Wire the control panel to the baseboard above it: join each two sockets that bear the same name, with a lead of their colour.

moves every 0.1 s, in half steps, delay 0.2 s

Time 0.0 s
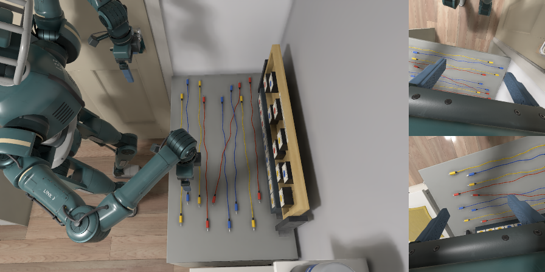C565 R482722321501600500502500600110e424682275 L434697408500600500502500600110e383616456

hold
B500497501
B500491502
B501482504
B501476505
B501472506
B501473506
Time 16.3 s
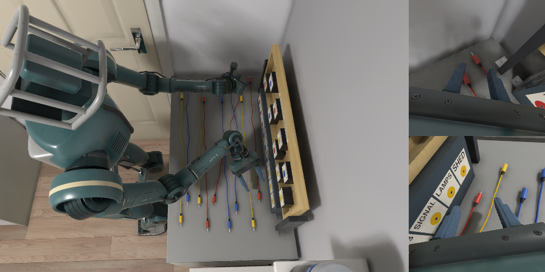C565 R544783324541560431415499448059e463748314 L541780453554560558573500432041e436752430

L500518498
L498506498
hold
hold
R505504493 L507506507
R511508482 L516510515
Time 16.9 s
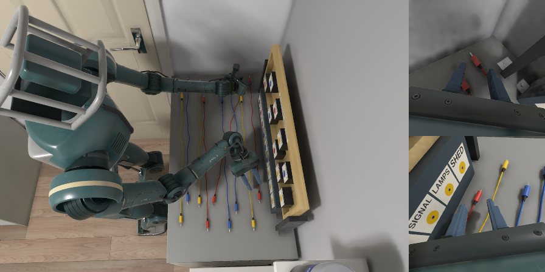C565 R544784324542560432415500448038e463747315 L544784454555560558573500432041e438751429

R519516469 L526516525
R524522463 L532520530
R521524471 L524524524
R511524484 L514524514
R503518492 L507520507
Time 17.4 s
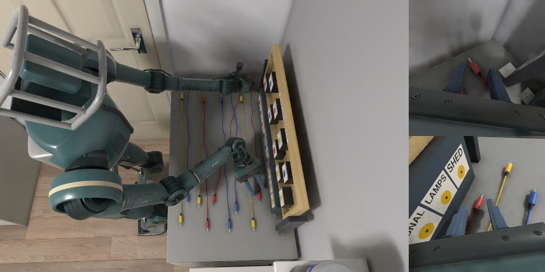C565 R548788318542560432415500448038e464747312 L549788459555560558573500432041e444747429

R503512496500500498463 L504512503500500500460
R502508502 L500510498
R501508504 L501510494
R505508507 L499510492
R507508509 L499510492500500502500
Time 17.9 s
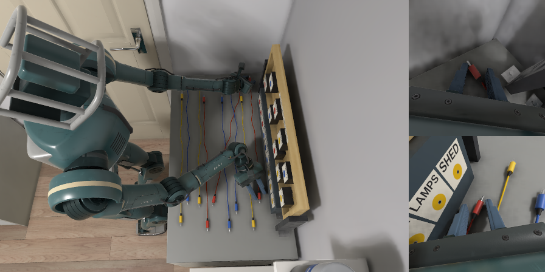C565 R549791316542559431415500448029e465747312 L551791461555560558573500432029e447745428

hold
hold
hold
R497500506502496502500 L493500491500502502500
R492490511502490502500 L487486484500506502500
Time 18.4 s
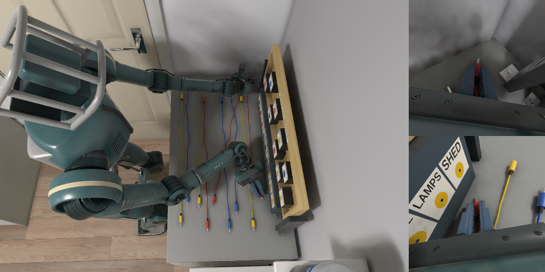C565 R549791317542559431415500448011e466746312 L551791460555559559573500432011e447745427

R485470516502482500500 L476458474500512500500
R480450521500474498500 L466434462498518500500e446528521
R476442524500470500500 L459424453500520500500
R473440526500468500500 L460422451500522500500
R473438528498466500500 L462428447500524502500
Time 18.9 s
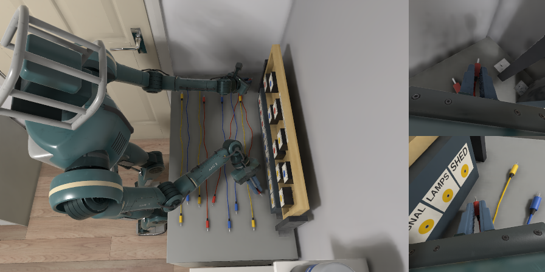C565 R547785320550560438422501437011e460751307 L546783454559560553567500426011e438750431

R473438530498466500500 L467436444500524500500
R475440530500466500500 L472456435500524500500
R478444533500466500500 L480478428500524500500
R486446536500466500500 L491500417500526500500e488510490
R492452537500468500500 L499522409500528502500e491514480
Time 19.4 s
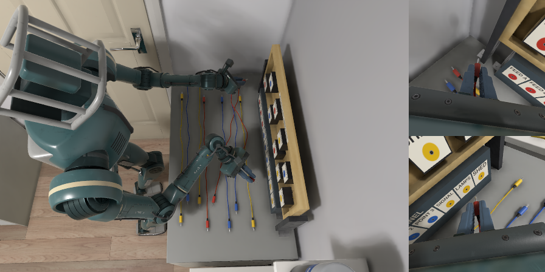C565 R539769328567560457446500416011e454757298 L536765439570560539549500413011e428753437

R501460543500468498500 L502534401500530500500
R506466548500466498500 L504540401500530500500
R512470549500466500500 L505542399500530500500
R518474548500468500500 L506540404500528500500
R526480541500472500500 L514536417500524500500e511506473
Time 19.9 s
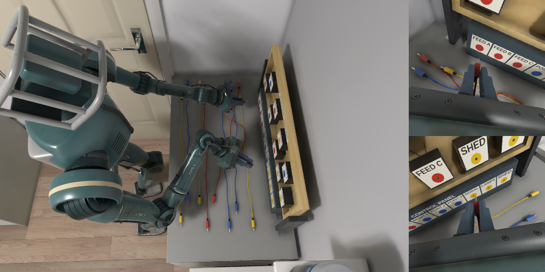C565 R538756340578560480475500403011e456756295 L536771414577560520525500403011e426756432

R533486532502476500500 L523528435498520500500e518500475
R539492519502482500500 L535516461498514500500e529492483
R543498507500488500500 L543506485500508500500e536486490
R534500502 L537502496500506500500e530488493
R520500501500498500500 L522500500
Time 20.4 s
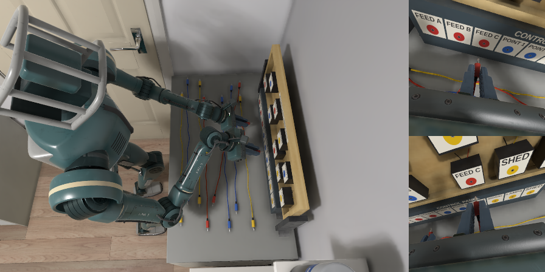C565 R545751349580560499499500400011e462752295 L541779394580560504505500400011e430756426

R510498502500498498500 L510498502
hold
hold
hold
hold
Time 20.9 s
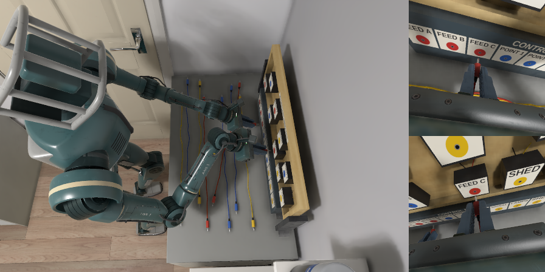C565 R551751349580560502502500400011e465750295 L547779394580560502502500400011e435754425

hold
R504502501 L506498499500500502500
R510502500500498500500 L510496500
R512500500 L512498500
R512500500 L512500500
R510500500 L510500500
R510500500 L510500500
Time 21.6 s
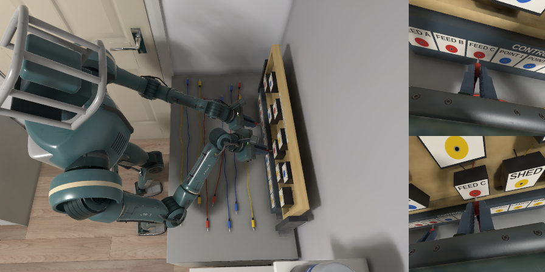C565 R552752349580560502503500400011e465750295 L548779394579561501502500400011e437753425

R510498500 L510498500
R510498502 L510498500
R508500499 L508500501
hold
hold
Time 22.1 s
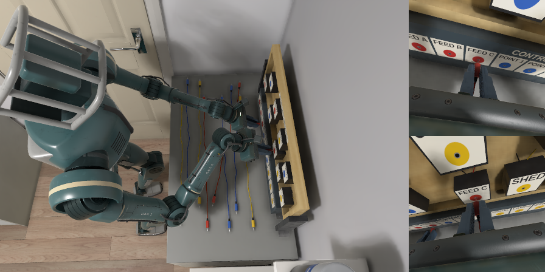C565 R555752350580560502503500400011e467748295 L551779394579561502502500400011e439752424

R510500500 L510498502
R516498499 L516498501
R518498499 L520496501
R520496499e505496509 L522494502
R524496500 L526494502
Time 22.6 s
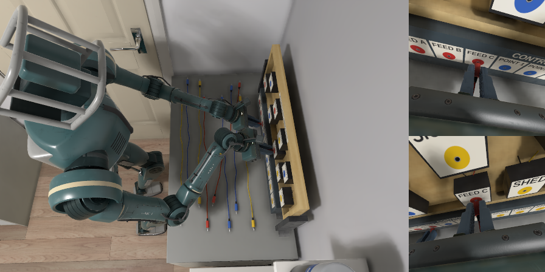C565 R556752350579561503503500400011e467748296 L552779394579561501502500400011e440751424

R527496498 L526494502
R522496500 L522494502
L524494502
hold
L522494502
R514496498 L514494500
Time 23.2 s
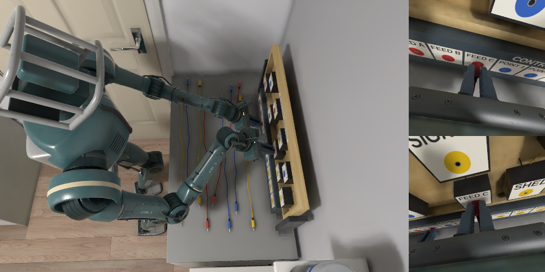C565 R558752350579562502503500400011e468747297 L553779394578563502502500400011e442750423

R506498499 L506496501
R502498498 L502498500
R498498500 L498500500
hold
R498498500
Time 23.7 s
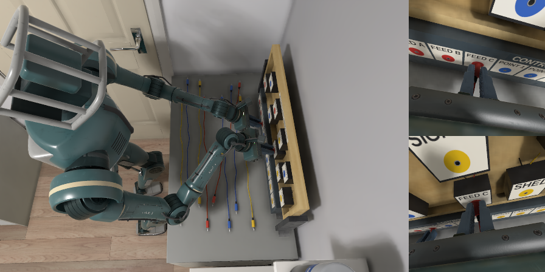C565 R558752350580561503503500400011e468748297 L553779394579561501502500400011e441751423

hold
R498498500500500500500
hold
hold
R498498500500500500514 L498500500500500500514
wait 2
R498502500
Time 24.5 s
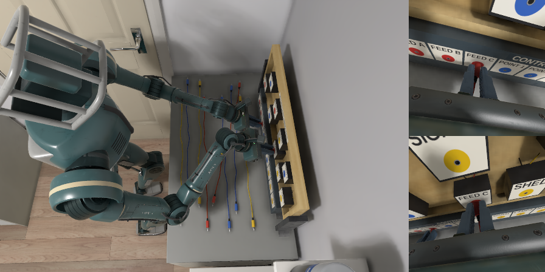C565 R558752350580560503503500400012e468748296 L553779394579561501502500400015e441751423

R490498500 L492496501
R472490499 L474490500
R448484497500502500509 L457484503500498500509
R426480496500508500500 L444478507500494500500e460520512
R410482493500518500500 L453482514500484500500
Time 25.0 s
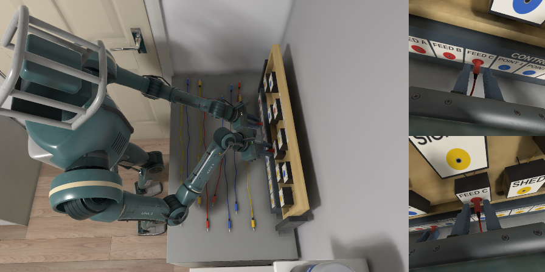C565 R555750350580560503503500400025e467749296 L551778394580561501502500400025e439752425

R402490492500530502500e459526526 L473494528500472500500
R405500486500538502500e458524534 L490502535500466500500
R412506479500540500500e456522533 L496506538500464500500
R430514470500540500500e447524538 L496504538500462500500
R454524458500540502500e439522540 L494504536502462500500
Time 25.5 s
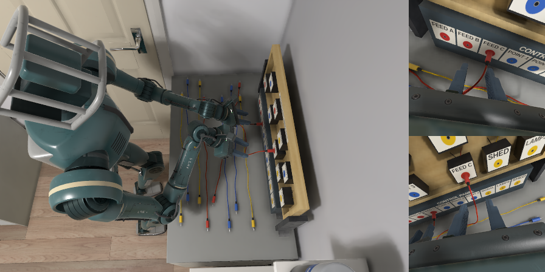C565 R531747347579560487484500401034e457755299 L541775399578561516520500402034e432756423

R483534444500540502500e446518530 L492504537502462500500
R509544433498540500500e465510513 L492506537500462500500
R525552425498540500500e486506498 L492506535500462500500
R534554420500540500500e494502499 L492504535500462498500
R535554421500538500500e502500500 L492504537500464498500
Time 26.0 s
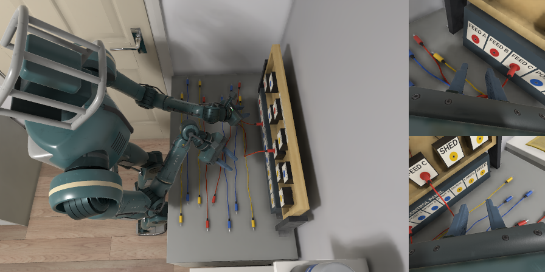C565 R522754335569560459449500414034e444760306 L539776409567561542553500415034e434757415

R533554422500538502500 L490504535500464500500
R535552421500538500500 L490504535500462500500
R535552421500538500500 L490504533502462500500
R531554426500536500500 L489510531502464500500
R527556438500532500500 L491516527500468500500
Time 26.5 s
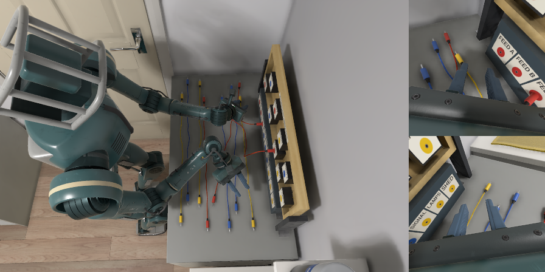C565 R531769313549560437421500438034e446760305 L536778419549560563579499439034e439755409

R519552457500524500500 L493524519500474500500
R509542481500512500500 L496530510500482500500
R500528498500504500500 L500526502
R500512502 L500512500500498500500
R500502500
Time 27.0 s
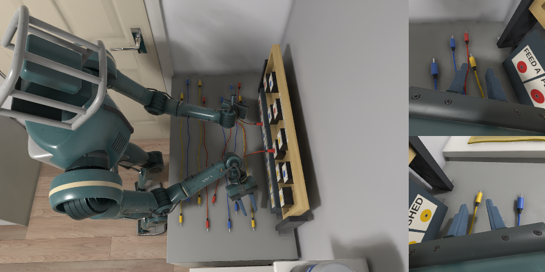C565 R537783299532560426408500460034e453757305 L534783425530560574593500463034e445751405

hold
hold
hold
R504504490 L501504506500500500496
R508508479 L504506515
R514514466 L507510530
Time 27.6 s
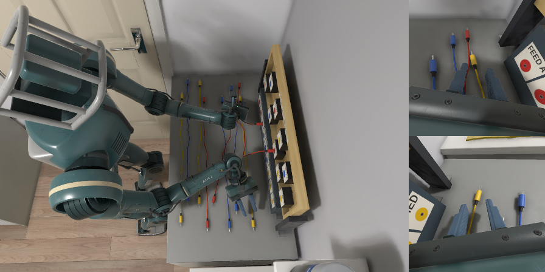C565 R537784299531560426408500461034e453757305 L534784425529560575593500464034e446751404

R517518458 L512514538
R513520468 L511518534
R507522483 L506518523
R503518492 L502516512
R501514496 L503510505
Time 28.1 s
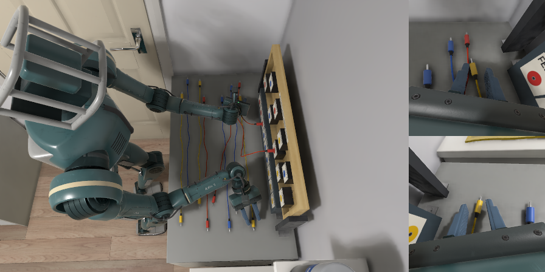C565 R540788290531560426408500461034e454757301 L536788432529560575593500464030e447749407

L515506494
R500504500502500500500 L526502488
L522504489
R500504500500500500466 L511510496498500500470
L505510497
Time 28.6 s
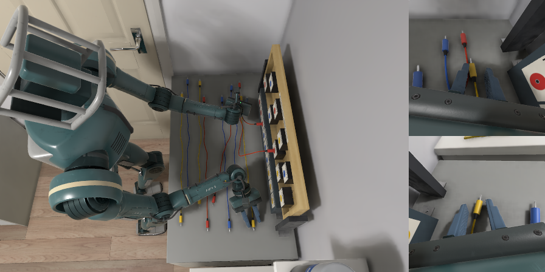C565 R540791289532560426408500461034e454757301 L540790433529560575593500464030e450747406

R502504502
R503504505 L503508496
L501508496
L501508496
R502504502
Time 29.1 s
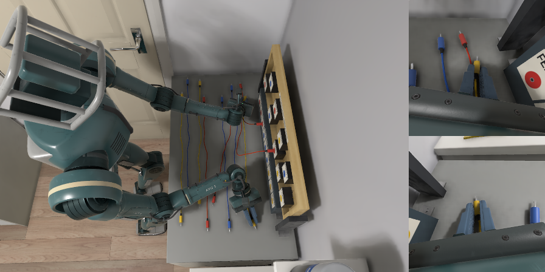C565 R540791290531560426408500461012e454756301 L541791432529560575593500464011e452745405

hold
hold
L500508498498500502512
hold
hold
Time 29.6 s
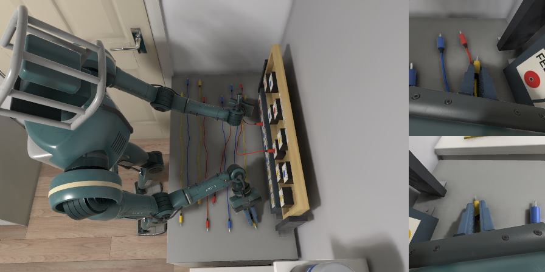C565 R540791290531560426408500461011e454756301 L541791432529560575593500464011e453745405

hold
L495508503
L497504508
L498504510
L499508508500500500500
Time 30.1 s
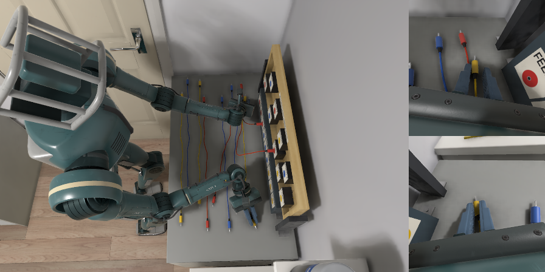C565 R541791290531560426408500461011e454756301 L542790432529560574593500464022e453744405

L499510504
hold
hold
L499508504500500502477
hold
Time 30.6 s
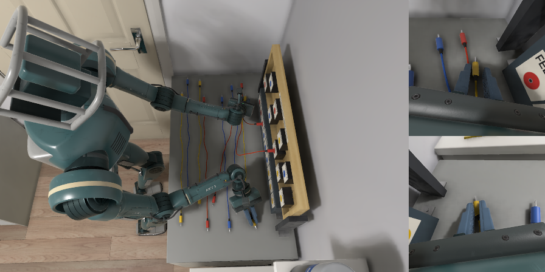C565 R541791290532560426408500461011e454756301 L542791433530560575593499464023e453744406

hold
L500508500498500500500
hold
hold
hold
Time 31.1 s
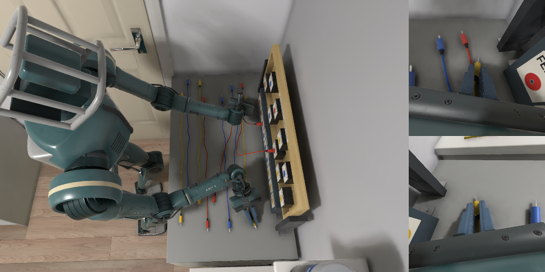C565 R541791290532560426408500461011e454756301 L541791433529560575593500464011e453744406

R497494506502496500500 L497496491496504499500
R494482511502490500500 L493480481494510497500
R490460521500482500500 L483452467494516497500
R487442528500474500500 L477428454493522495500
R484432534500470500500 L474416447493526495500
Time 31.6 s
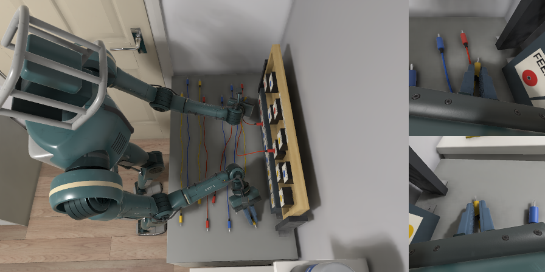C565 R540789291534560428409500458011e452758300 L541789431532561573592499461011e450747407

R482428537498468500500 L473414443491528494500
R483430540498466500500 L476416437491528492500
R486434538500466500500 L483422432491530492500
R489448541500466500500 L492430426491530494500
R492464545500466500500 L499436419489532494500
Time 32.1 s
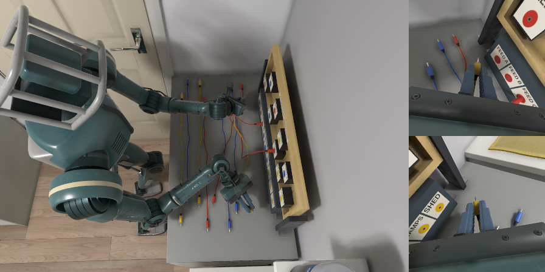C565 R536771301553560440425500434011e445761296 L534767416552564557579489440011e438755409

R498486548500466500500 L507442410489534492500
R504504551500466500500e487504496 L511450407489534492500e508494475
R509522554500468500500 L514452403487534492500e511492471
R511532557500466498500 L514452403487536492500e514490474
R511538555500466498500 L512454403489536492500e516490476
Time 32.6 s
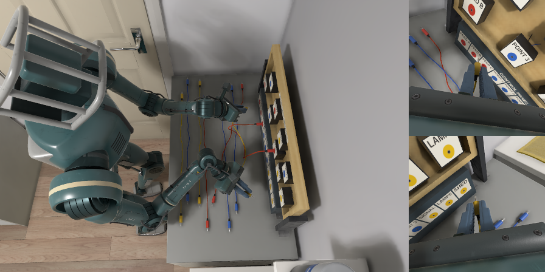C565 R534764313569560460450500413011e442762293 L534750394570564532556478420011e439755405

R511540557502466500500 L512452403487534492500e518486475
R513538557502466500500 L510452402487534492500e520484475
R513536555500466500500 L512452405489536492500e522482477
R521530546500472500500 L516458414489532492500e528478488
R529522535502478500500 L524464431491526494500e535472508
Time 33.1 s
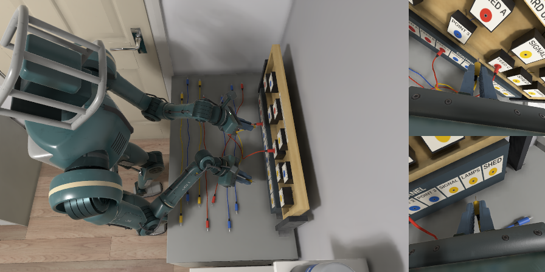C565 R538774329578560484480500402011e441763290 L538737367580560500526465410011e444751398

R537512520502484500500 L537478458493518495500e535472512
R541504507500490500500 L545490483496512497500
R534502502500494500500 L539498496498506500500
R522500500 L526500500498502500500
R510498500 L512500500
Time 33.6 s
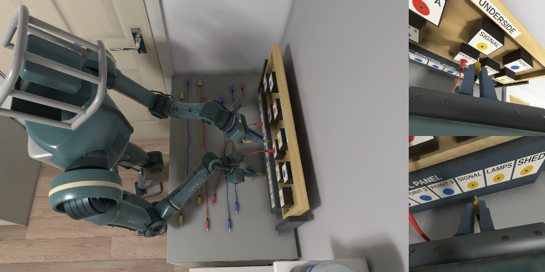C565 R546779336580560499498500400011e447760289 L546729351580555478504458409011e452744397

hold
hold
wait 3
R498502500 L498502500
hold
hold
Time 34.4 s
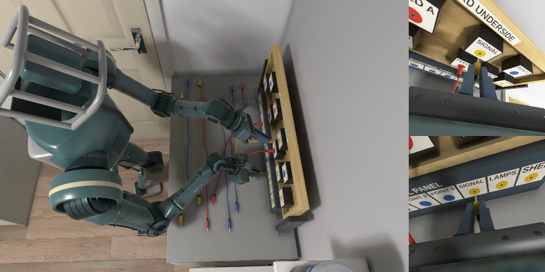C565 R549779337580560500500500400011e449759289 L549729351580555477503458410011e454743397

hold
R504500501500496500500 L504498501500500498500
R510500500 L510498500
R512500500500496500500 L512498500
R512500500 L510498500
R510498500 L510500500
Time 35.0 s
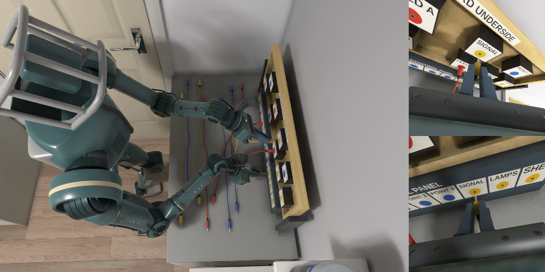C565 R550779336580560501501500400011e450759288 L550729351581554477503458409011e454743398

R510498502 L510500500
R510500502 L510500500
R510500500 L512500502
R508498499
hold
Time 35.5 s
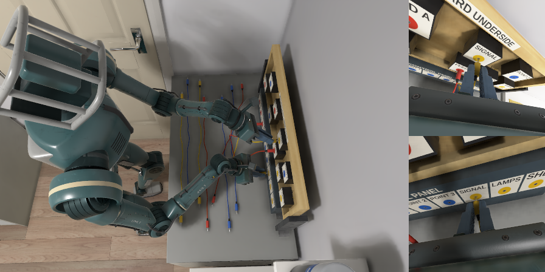C565 R553779337580560502502500400011e452758288 L553729351581554477503458409011e456741397

L506500501
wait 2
R512498500 L512500502
R518498501 L518500501
R522496500 L522500502
R522494500 L524498504
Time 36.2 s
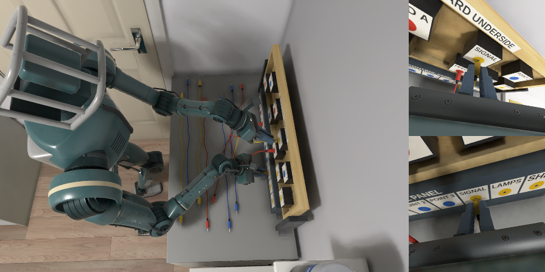C565 R554779337579561502503500400011e452758289 L554729351580555477503458409011e456740397

R526494500 L528498505
R530494501 L532500505
R528494501
R524494500 L526500502
hold
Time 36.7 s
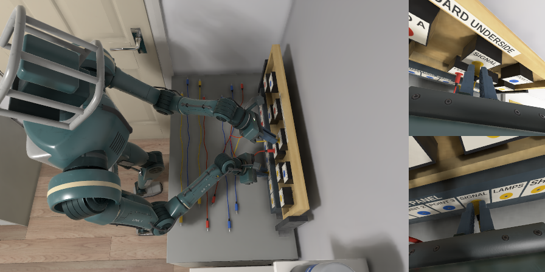C565 R556779337578562502502500400011e455756290 L555728351579556476503458409011e458738397

R522494500 L522502504
R514494500 L514502502499498494500
R506496499 L506502501
R502498500 L500502500
R498498500 L498504500
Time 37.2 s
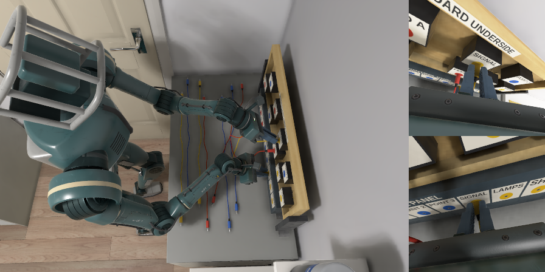C565 R556779337578562502502500400011e455757289 L556728351580555476502458409011e458738397

L498504500
hold
hold
R498498500500500498514 L498504500500500502514
Le497502493
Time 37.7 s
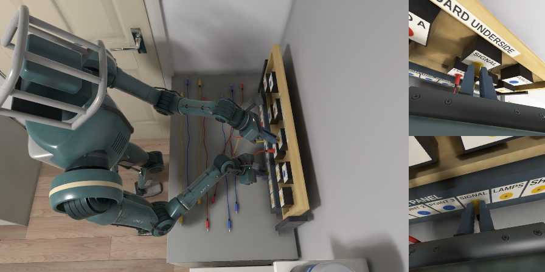C565 R556779337580561502503500400011e454757289 L556728351581553477502457410011e457740398

hold
hold
R492498501 L489496502
R476492500 L473490504
R449488500e466516494 L450486508502498500506
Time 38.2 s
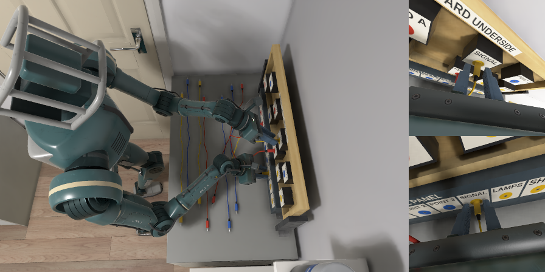C565 R555779337580560502503500400025e453757288 L555729351581554477503457410025e457740397

R425486498500502500500 L427480512502494500500
R415488496500506500509 L410482517504486503500
R418494492498510500500 L401492522507474507500e466528484
R435500487500518502500 L412508532509466510500
R461502481500526502500 L432522545509464510500
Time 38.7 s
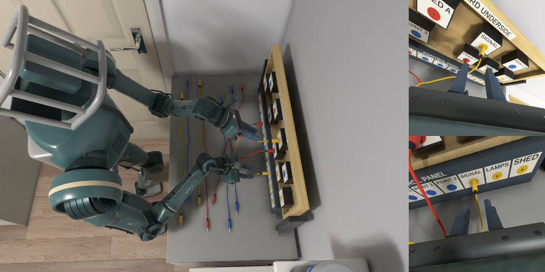C565 R538776336580560500500500400033e443761286 L537725355582556484510459409031e451746399

R482502477500534500500 L459538566511464508500
R490504474500536500500 L484550583511464508500
R492506474500536500500 L499558593509462510500
R490506474498538502500 L505560594509464510500e480516525
R490504474498538502500 L505562594511464510500
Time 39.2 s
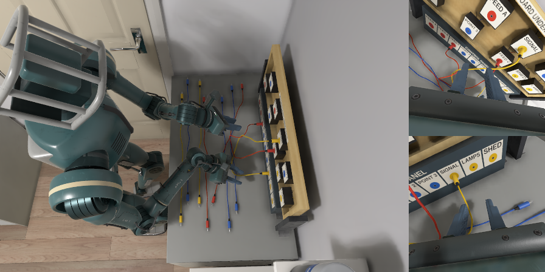C565 R529776330577560478473501404034e435764291 L524734371577562516542469415031e444752400

R490502476500538500500 L502560596511464508500
R488504476500536500500 L502560596511464508500
R488504476500536500500 L503560594509464508500
R488504476500538500500e521492520 L503560592509464508500
R487504478500538500500e529490511 L501560591509466510500
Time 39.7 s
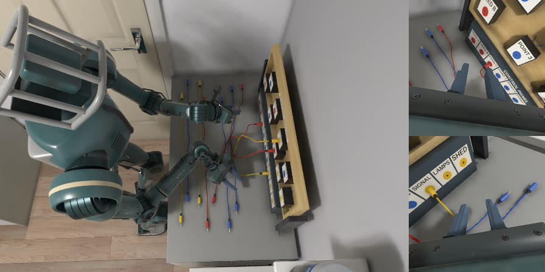C565 R526777323565560453441500419034e436763301 L525750397561565545571481432031e439755407

R487504478500536502500e526490512 L501558591509466510500
R486504477500536502500e524490516 L501558591511464508500
R487508478500536500500e522490514 L501558589511464508500
R489516482500534500500e522490512 L501558589509466508500
R492524488500528502500e520490512 L500558583507468507500
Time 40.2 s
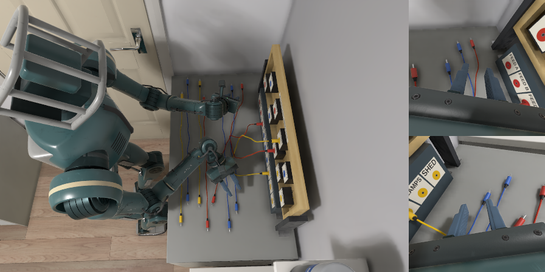C565 R523778317545560434417500444034e442761305 L526767422536564568591492459031e439755412

R495530495500520502500 L498558571507472507500
R498524498500510500500 L498552546505480505500
R500512500500504500500 L501542520504490503500
L500528502502496500500
hold
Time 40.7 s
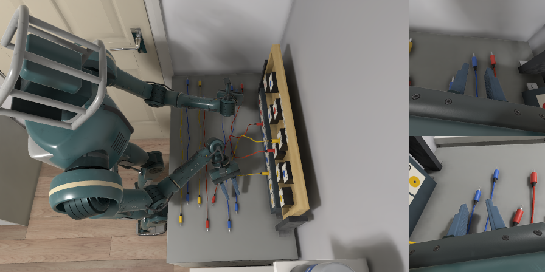C565 R521784315531560426408500461034e446759308 L526782440514561578598500483031e444751414

hold
hold
hold
R504504490 L502504511
R510508479 L502508523
R516514466 L504514537
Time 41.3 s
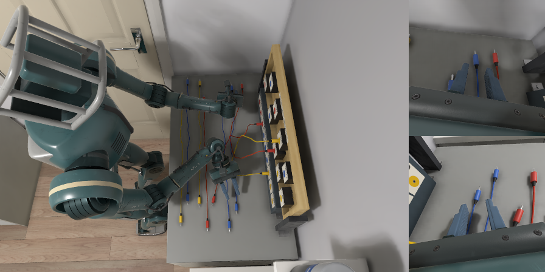C565 R521784315531560426408500462034e446759309 L526784440513560579599500483031e445751413

R519518459 L507518544
R516522466 L506522536
R509524481 L503522517
R503520492 L501518506
R501514496500500498466 L500514502500500500469
